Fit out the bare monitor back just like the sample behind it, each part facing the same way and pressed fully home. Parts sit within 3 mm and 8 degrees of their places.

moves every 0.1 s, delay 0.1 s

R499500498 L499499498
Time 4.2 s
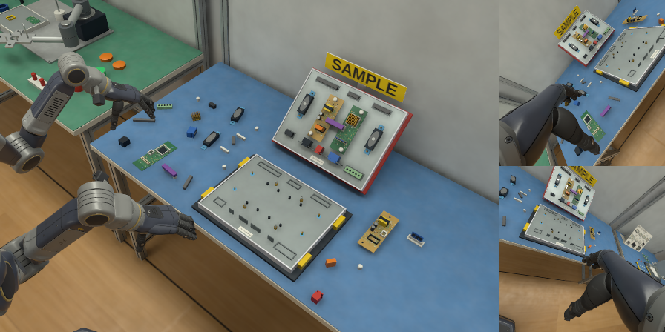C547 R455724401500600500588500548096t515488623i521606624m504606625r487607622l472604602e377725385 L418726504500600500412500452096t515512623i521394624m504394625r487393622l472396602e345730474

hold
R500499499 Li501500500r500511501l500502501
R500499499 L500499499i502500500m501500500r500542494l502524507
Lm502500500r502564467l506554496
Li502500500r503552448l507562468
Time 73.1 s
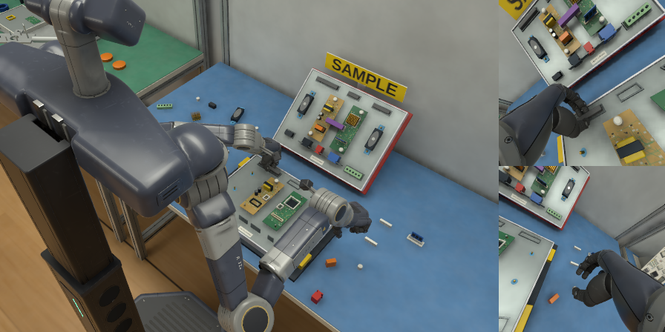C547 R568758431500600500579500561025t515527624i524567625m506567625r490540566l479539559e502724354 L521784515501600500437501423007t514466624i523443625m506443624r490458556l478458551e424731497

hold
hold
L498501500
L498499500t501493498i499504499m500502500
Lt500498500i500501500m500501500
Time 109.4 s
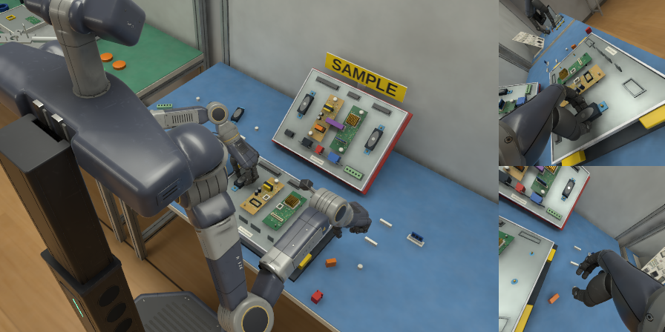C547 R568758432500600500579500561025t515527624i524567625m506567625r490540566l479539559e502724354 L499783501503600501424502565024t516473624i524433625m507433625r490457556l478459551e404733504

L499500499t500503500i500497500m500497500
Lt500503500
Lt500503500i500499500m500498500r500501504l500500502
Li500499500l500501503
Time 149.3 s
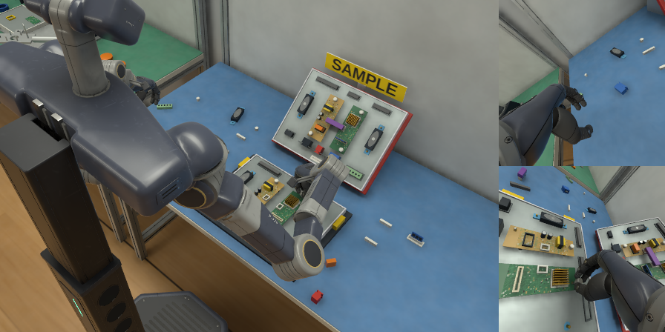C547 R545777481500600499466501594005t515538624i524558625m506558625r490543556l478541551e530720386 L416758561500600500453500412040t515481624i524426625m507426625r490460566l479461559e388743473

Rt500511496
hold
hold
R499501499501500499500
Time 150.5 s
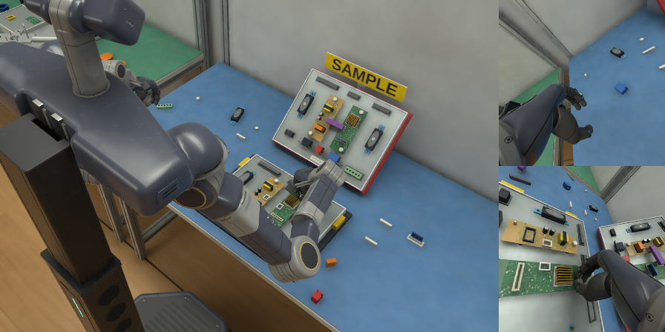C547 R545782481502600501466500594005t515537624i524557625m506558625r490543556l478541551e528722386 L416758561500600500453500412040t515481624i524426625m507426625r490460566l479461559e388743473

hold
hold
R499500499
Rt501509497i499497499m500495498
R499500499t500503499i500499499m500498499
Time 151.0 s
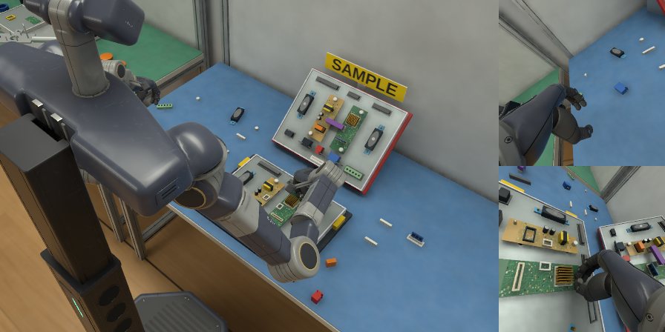C547 R545782481502600501466500594005t515537624i524557625m506558625r490543556l478541551e528722386 L416758561500600500453500412040t515481624i524426625m507426625r490460566l479461559e388743473

Rt500499500i500501500m500501500
Rt500498500i500502500m500502500
Rt500497500i500503500m500503500
Rt500496500i500504500m500504500
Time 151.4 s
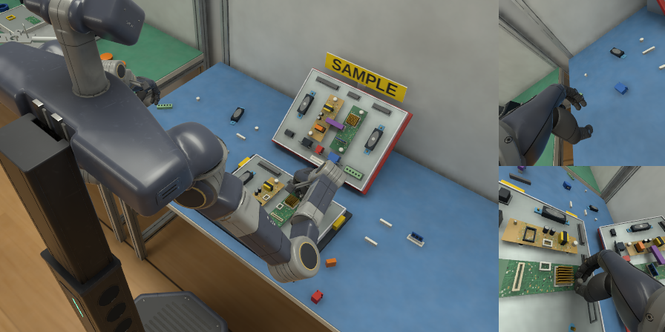C547 R545782481502600501466500594008t515535624i524558625m506559625r490543556l478541551e528722386 L416758561500600500453500412040t515481624i524426625m507426625r490460566l479461559e388743473

Rt500495500i500505500m500505500r500498504l500500503
Ri500503501m500503500r500499504l500499503
Ri500502501r500498507l501498506
Rl500499504
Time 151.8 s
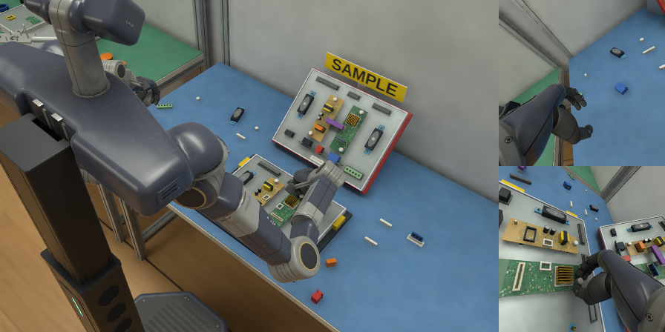C547 R545782481502600500466500594018t515530624i524563625m506564625r490542559l478541553e528722386 L416758561500600500453500412040t515481624i524426625m507426625r490460566l479461559e388743473

Rr500500504l500500503
Rr500500502l500500502
Rr500500502
hold
Rr500500502l501500501
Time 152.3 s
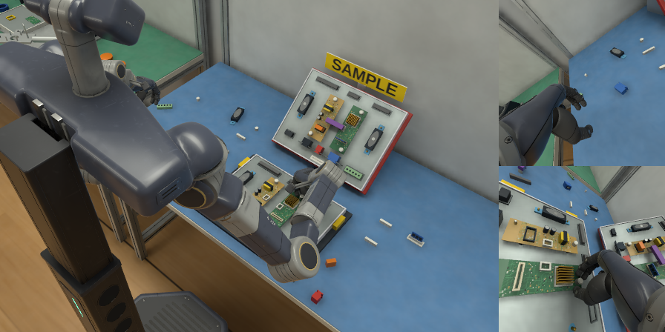C547 R545782481502600501466500594019t515530624i524564625m506564625r490541565l478540558e528722386 L416758561500600500453500412040t515481624i524426625m507426625r490460566l479461559e388743473

R500498499
R500495499
R499493500r500499500l500499501
R499491500
R499490500
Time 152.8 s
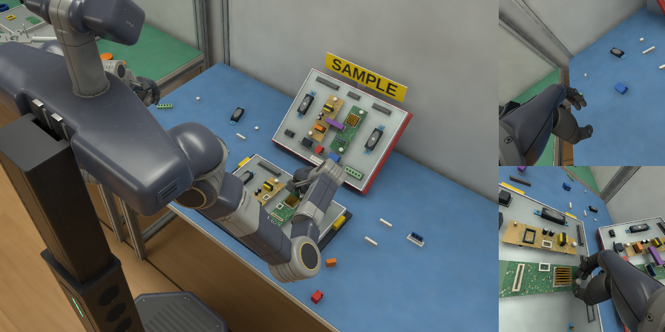C547 R545780481502600501466500594019t515530624i524564625m506564625r490540566l479539560e529722385 L416758561500600500453500412040t515481624i524426625m507426625r490460566l479461559e388743473

R498492504e507494503
R496496509500500501500
R495499512
R495500512500500501500
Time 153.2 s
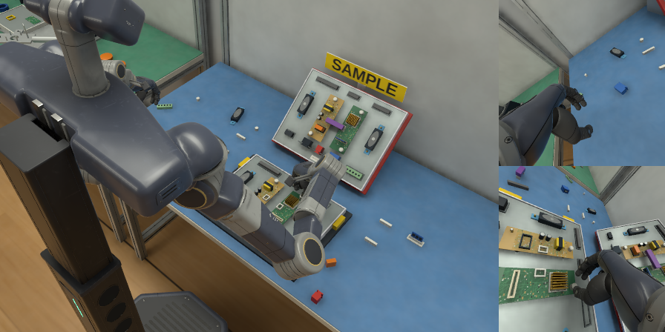C547 R544777484501600500466500594019t515530624i524564625m506564625r490540566l479539560e531720387 L416758561500600500453500412040t515481624i524426625m507426625r490460566l479461559e388743473

R497501507
R499502501
R499505499
R499507498
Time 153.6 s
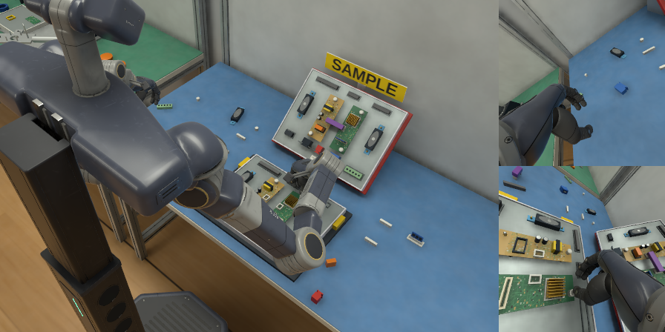C547 R543778486500600500466500594019t515530624i524564625m506564625r490540566l479539560e531720390 L416758561500600500453500412040t515481624i524426625m507426625r490460566l479461559e388743473

R499509498
R500511499t500498501
R500513499
R499514499
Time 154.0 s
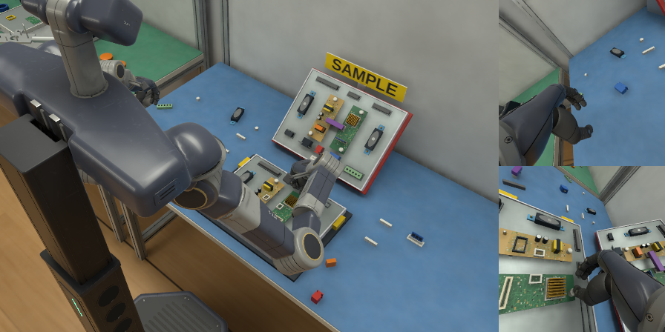C547 R543779486501600500466500594018t515531624i524564625m506564625r490540566l479539560e531720390 L416758561501600500453500412040t515481624i524426625m507426625r490460566l479461559e388743473

Rt500497501
hold
Rt500496502
hold
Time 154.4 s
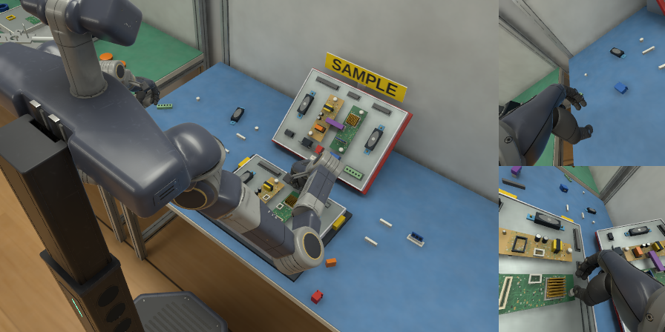C547 R543779486501600500466501594018t515531624i524564625m506564625r490540566l479539560e531720391 L416758561501600500453500412040t515481624i524426625m507426625r490460566l479461559e388743473

R499510498
R499506498t499496502
R499501498t500495501
R499498498
R499498498
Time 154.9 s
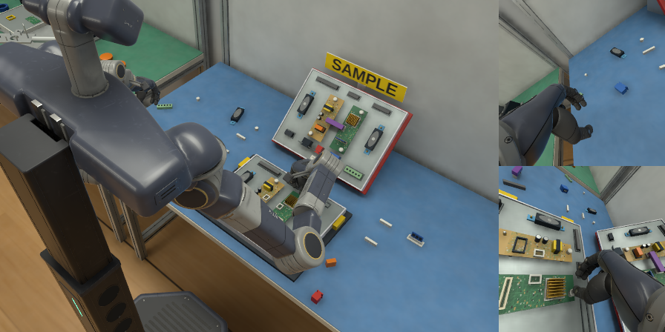C547 R543778487501600499466501594019t515530625i524564625m506564625r490540566l479539560e531720390 L416758561500600500453500412040t515481624i524426625m507426625r490460566l479461559e388743473

hold
hold
Rt500502500
Rt500503499
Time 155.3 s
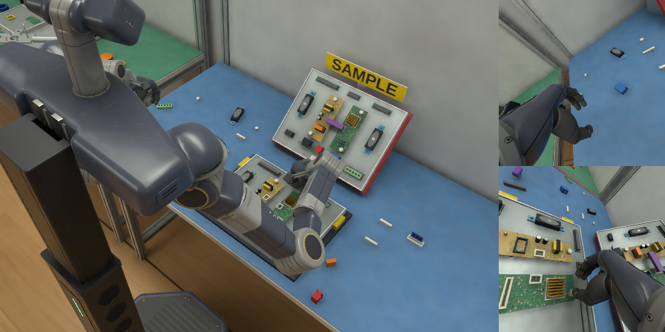C547 R543778486501600500466500594023t515526625i524564625m506564625r490540566l479539560e531720390 L416758561500600500453500412040t515481624i524426625m507426625r490460566l479461559e388743473

R500503500
R500506499
R499507499
R499509499
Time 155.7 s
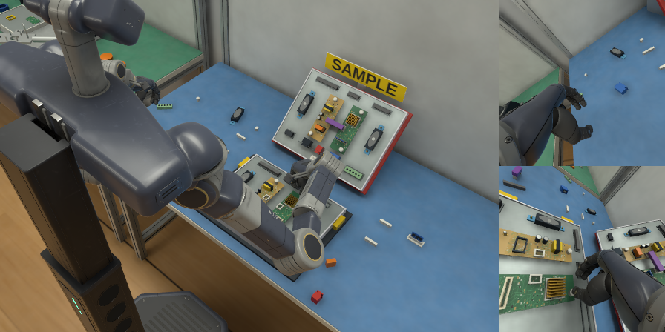C547 R543779486500600500466500594020t516529624i524564625m506564625r490540566l479539560e531721390 L416758561500600500453500412040t515481624i524426625m507426625r490460566l479461559e388743473

R499510499t499501500
R500511499
hold
Rt499502501
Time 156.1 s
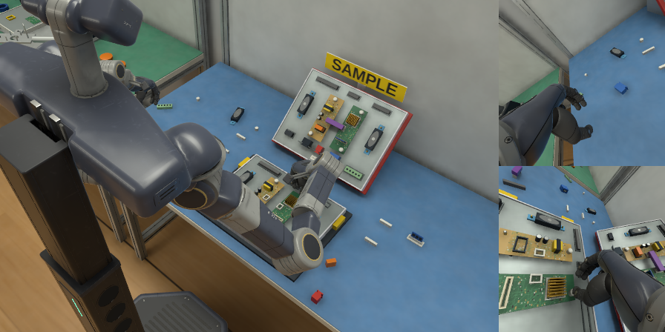C547 R543779486501600500466500594020t516529624i524564625m506564625r490540566l479539560e531721390 L416758561501600500453500412040t515481624i524426625m507426625r490460566l479461559e388743473

hold
hold
R499505499t498501500
R499498498t497498500i499503500m500503500
R501485493e503495490
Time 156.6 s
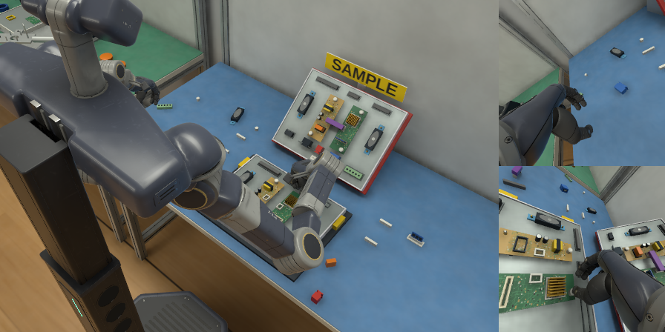C547 R543779486501600499466501594019t516530625i524564625m506564625r490540566l479539560e531720390 L416758561501600500453500412040t515481624i524426625m507426625r490460566l479461559e388743473

R504473485501501500500t499497500
R508476469501503500500t501499500i500501500
R512487455500503501500
R515496449500503501500e485501465
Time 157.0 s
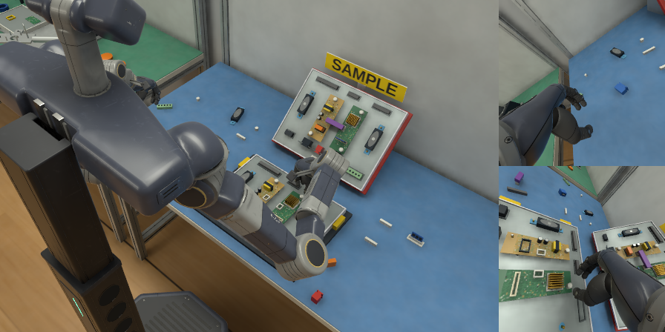C547 R546771479501600500468500595025t514527625i523567625m506567625r490540566l479539560e531719383 L416758561500600500453500412040t515481624i524426625m507426625r490460566l479461559e388743473

R516499449500504500500e483500466
R516500450499504500500e481500470
R515500451499503500500e482499474
R515502450500503500500e482498475
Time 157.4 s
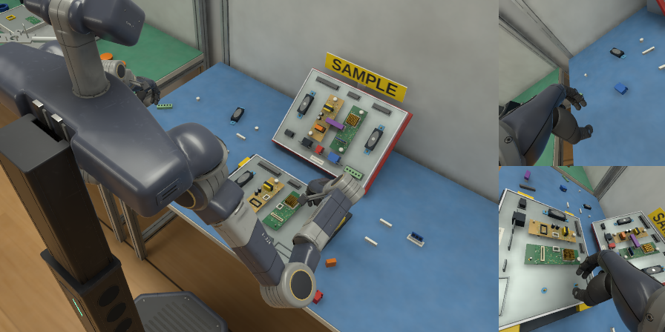C547 R553769457501600500474500596025t515527625i523567625m506567625r490540566l479539560e523720367 L416758561500600500453500412040t515481624i524426625m507426625r490460566l479461559e388743473

R515504450500504500500
R514511455499504501500
R512518462499503501500
R508522473
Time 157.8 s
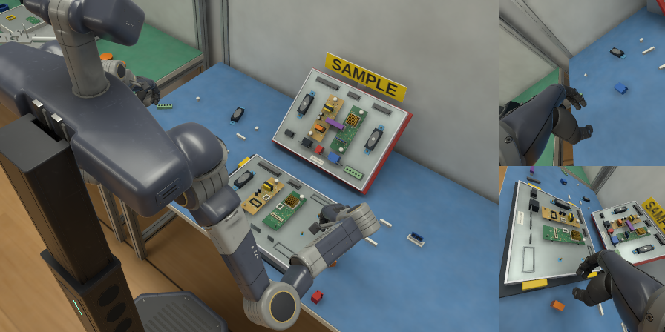C547 R560772436500600501479499598025t515527625i523567625m506567625r490540566l479539560e515720358 L416758561500600500453500412040t515481624i524426625m507426625r490460566l479461559e388743473

R504522484
R501517494
R500510498
R499505499
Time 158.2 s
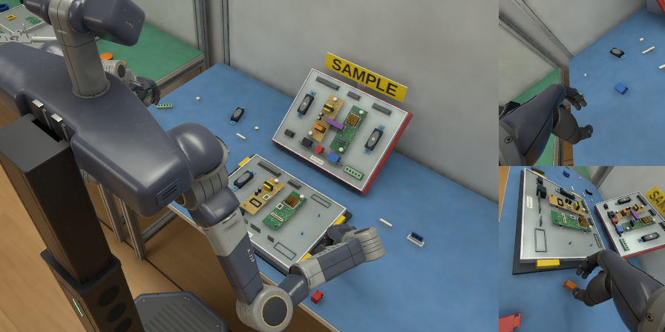C547 R563781428500600500480500598025t515527625i523567625m506567625r490540566l479539560e511722357 L416758561500600500453500412040t515481624i524426625m507426625r490460566l479461559e388743473

hold
hold
hold
R499502500
R499506500e500500500
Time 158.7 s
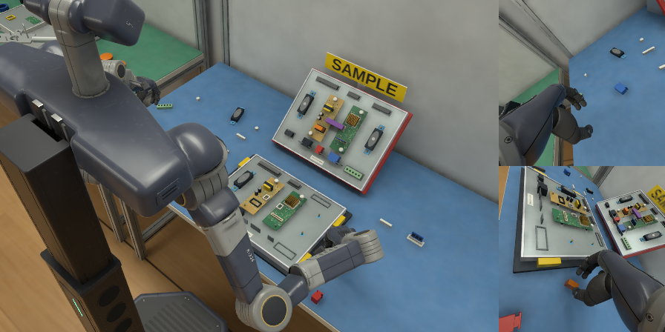C547 R563783428500600500480500598025t515527625i523567625m506567625r490540566l479539560e511722358 L416758561500600500453500412040t515481624i524426625m507426625r490460566l479461559e388743473

R498511500e500501501
R498513500
R499511500
R499508500
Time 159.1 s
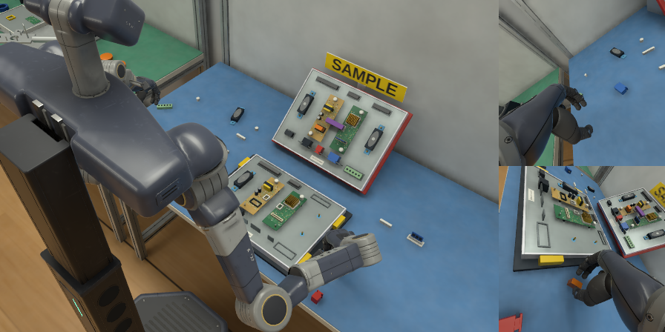C547 R563787428500600500480500598025t515527625i523567625m506567625r490540566l479539560e511723359 L416758561500600500453500412040t515481624i524426625m507426625r490460566l479461559e388743473

hold
hold
Rt500505500i500495500m500497501
Rt500506500m500496500
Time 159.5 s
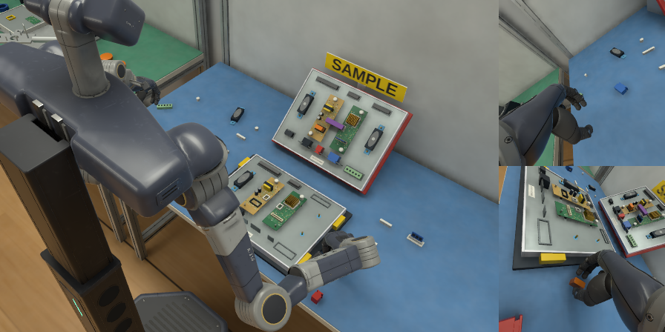C547 R563789428500600500480500598025t515527625i523567625m506567625r490540566l479539560e511723359 L416758561500600500453500412040t515481624i524426625m507426625r490460566l479461559e388743473

Rt500506500i500494500m500495500
Rt500505500i500494500m500494500
Rt500505500i500494500m500495500
Rt500505500i500494500m500495500
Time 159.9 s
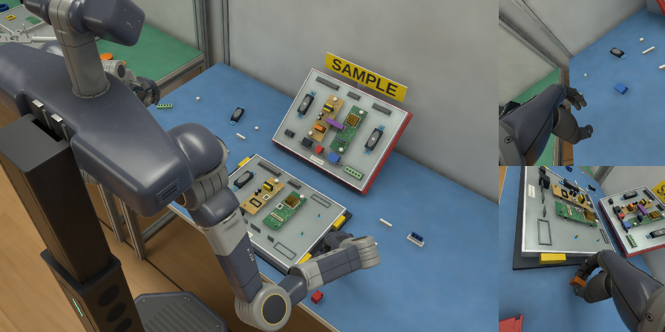C547 R563789428500600500480500598013t515533625i524561626m506562625r490540566l479539560e511723359 L416758561500600500453500412040t515481624i524426625m507426625r490460566l479461559e388743473

Rt500502499i500498499m500499499
Rt501507498i499497499m500498499r500500499l500501499
R500500499t502512496i499496498m500496498r500500497l501500497
Rt502513496i499495498
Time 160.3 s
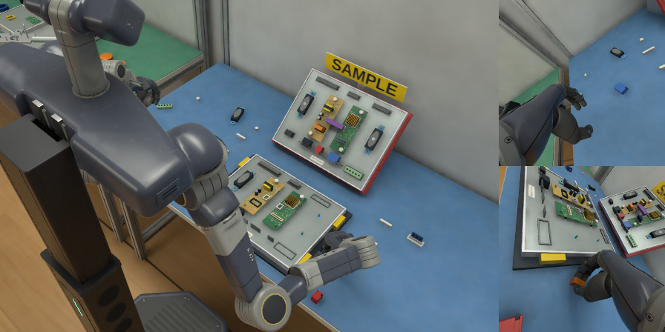C547 R563789428500600500480500598010t514534625i524558626m506560625r490540566l479539560e511723359 L416758561500600500453500412040t515481624i524426625m507426625r490460566l479461559e388743473

Ri499494498m499495498r500500497l501501497
Rm499494498r500500497l501500497
Ri499493498r500500497
Rr500500497l500500498
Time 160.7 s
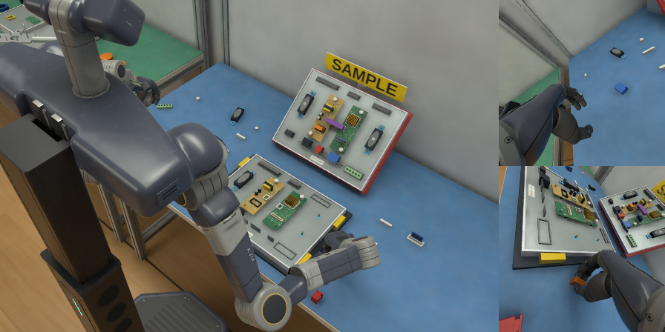C547 R563789428500600500480500598009t515535625i524558626m506559625r490540562l479540556e511723359 L416758561500600500453500412040t515481624i524426625m507426625r490460566l479461559e388743473

hold
R499498500m500495498r500501497l500500498
R499493500
R499486499l500501498
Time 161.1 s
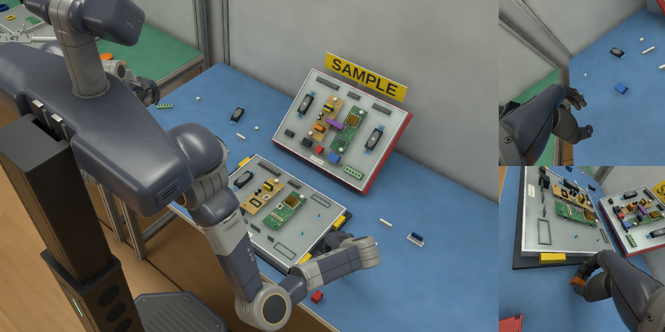C547 R563789428500600500480500598009t515535625i524558626m506559626r490540559l479540554e511723359 L416758561500600500453500412040t515481624i524426625m507426625r490460566l479461559e388743473

R499473500
R499462501r499501499e504489489
R499454504500502500500e507486489
R499450509500503500500l500501499e510485492
